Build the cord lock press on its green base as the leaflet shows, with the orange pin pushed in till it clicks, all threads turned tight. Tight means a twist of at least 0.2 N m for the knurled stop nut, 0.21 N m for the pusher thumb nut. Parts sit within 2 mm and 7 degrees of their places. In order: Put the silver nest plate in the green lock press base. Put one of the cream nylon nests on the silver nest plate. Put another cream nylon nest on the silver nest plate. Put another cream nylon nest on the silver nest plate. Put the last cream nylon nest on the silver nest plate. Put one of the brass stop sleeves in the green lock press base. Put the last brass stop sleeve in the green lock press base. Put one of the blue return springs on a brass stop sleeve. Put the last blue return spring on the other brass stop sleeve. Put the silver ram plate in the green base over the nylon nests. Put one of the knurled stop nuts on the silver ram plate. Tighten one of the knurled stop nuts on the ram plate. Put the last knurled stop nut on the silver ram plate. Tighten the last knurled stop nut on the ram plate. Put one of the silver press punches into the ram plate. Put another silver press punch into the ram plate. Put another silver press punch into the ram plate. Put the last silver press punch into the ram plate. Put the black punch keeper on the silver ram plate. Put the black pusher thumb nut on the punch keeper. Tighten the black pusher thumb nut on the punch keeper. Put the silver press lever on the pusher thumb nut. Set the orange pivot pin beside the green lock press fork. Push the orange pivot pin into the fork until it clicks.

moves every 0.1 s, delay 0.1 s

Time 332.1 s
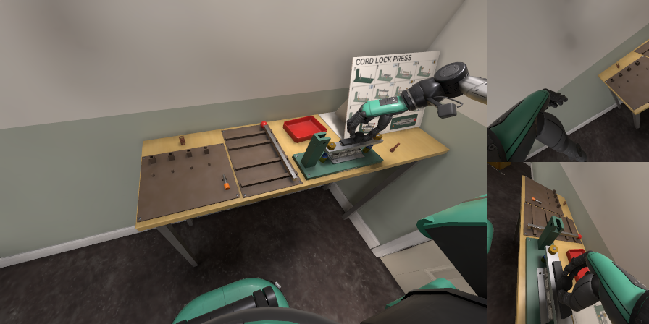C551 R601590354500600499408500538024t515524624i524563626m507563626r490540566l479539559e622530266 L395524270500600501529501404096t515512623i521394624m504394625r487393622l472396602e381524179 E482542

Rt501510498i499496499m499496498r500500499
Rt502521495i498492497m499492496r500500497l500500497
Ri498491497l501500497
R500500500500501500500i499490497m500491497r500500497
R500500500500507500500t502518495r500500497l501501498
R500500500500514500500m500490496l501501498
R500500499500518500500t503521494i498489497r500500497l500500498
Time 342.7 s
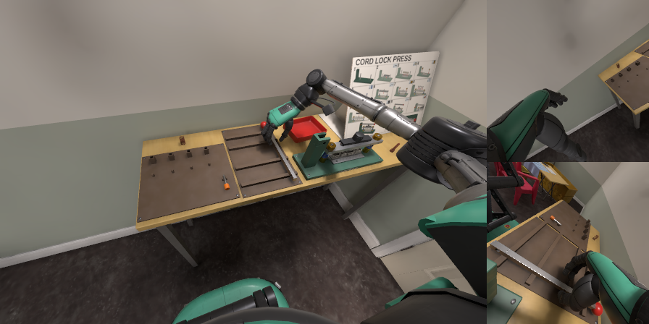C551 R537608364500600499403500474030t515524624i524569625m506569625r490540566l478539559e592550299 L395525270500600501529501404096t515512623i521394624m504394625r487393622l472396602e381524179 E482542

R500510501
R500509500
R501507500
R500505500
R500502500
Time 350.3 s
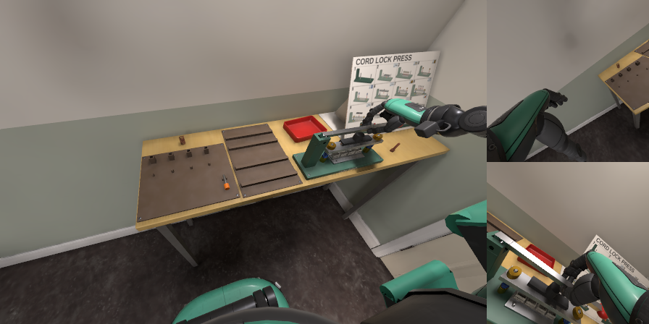C551 R602581352490594533473466590007t515535624i523557625m506557625r490543556l478542551e626522234 L395524270500600501529501404096t515512623i521394624m504394625r487393622l472396602e380524179 E482542

R498500504483500495500
R499501504483500495500t500521492m500489495
R499501504485500495500
R498503503490500497500
R498505502
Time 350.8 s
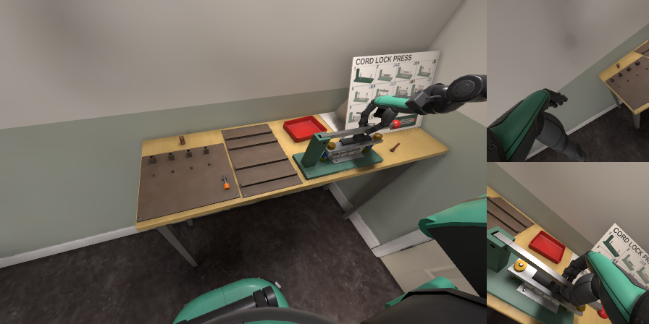C552 R602583353498600504471496596007t515535624i523557625m507557626r490543556l478542551e626520246 L395524270500600501529501404096t515512623i521394624m504394625r487393622l472396602e380524179 E482542

R499504501500500499500
R499502500
R497500499
R495499498
hold
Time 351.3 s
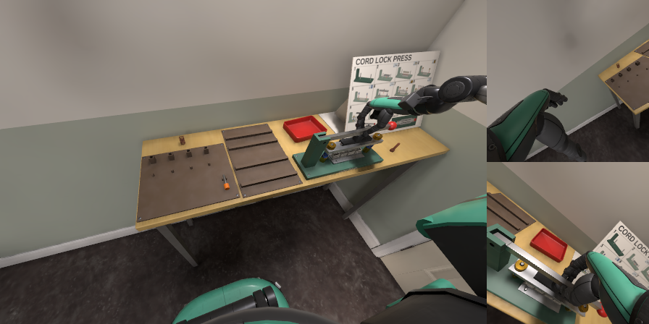C552 R601585354499600503471497596007t515535624i523557625m507557626r490543556l478542551e626521248 L395524270500600501529501404096t515512623i521394624m504394625r487393622l472396602e380524179 E482542

R498499499
hold
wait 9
R499500500t500511497i499494498m499494497
Rt501500500i500499500m500499500
Rt500499500i500501500m500501500
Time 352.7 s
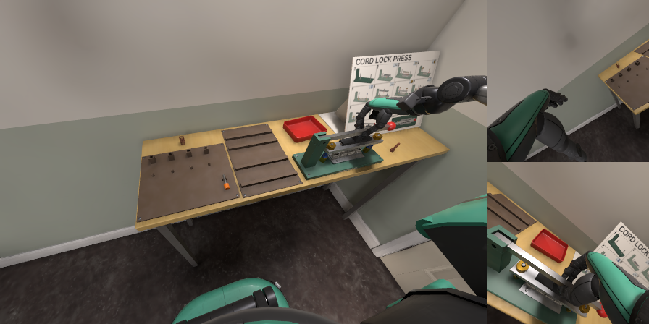C551 R600585354499600503471497596008t515534625i523557625m506556625r490543556l478542551e626521248 L395524270500600501529501404096t515512623i521394624m504394625r487393622l472396602e380524179 E482542

Rt500500499i500502500m500503500
R500500499t500499499i500503500m500503500
Rt500499499i500503500m500503500
Rt500493500i500508500m500511500r500498504l500499503
Rt500492500i500509500m500511500
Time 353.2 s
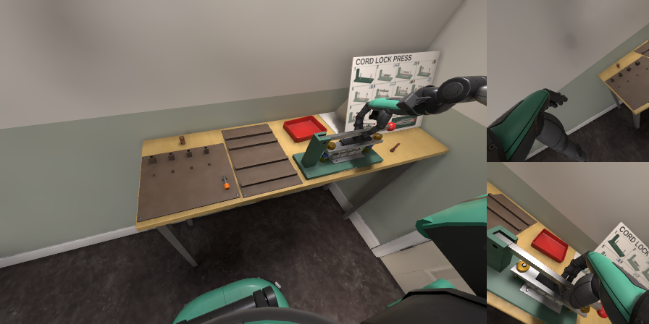C551 R600585353499600503471497596014t515531624i523561625m506560625r490543556l478542551e626520248 L395524270500600501529501404096t515512623i521394624m504394625r487393622l472396602e381524179 E482542

Rm500507500r500498507l501498506
Rr500500504l501499503
Rr500500504
Rl500500502
R500496500r500500502
R500488500r500500502
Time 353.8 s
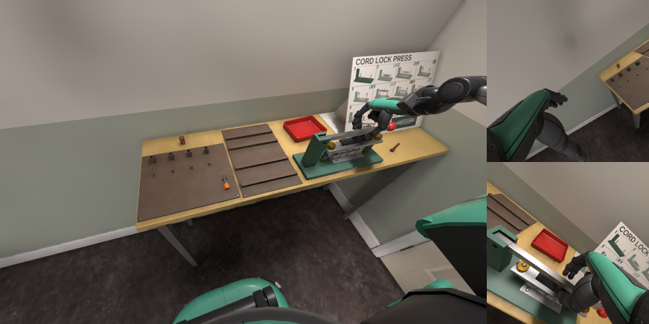C551 R600585353499600503471497596030t514524624i523569625m506569625r490541564l478540557e626520248 L395524270500600501529501404096t515512623i521394624m504394625r487393622l472396602e380524179 E482542

R500485500l501500502e501504497
R500489500r500499501e501503497
R499494500
hold
R500499500
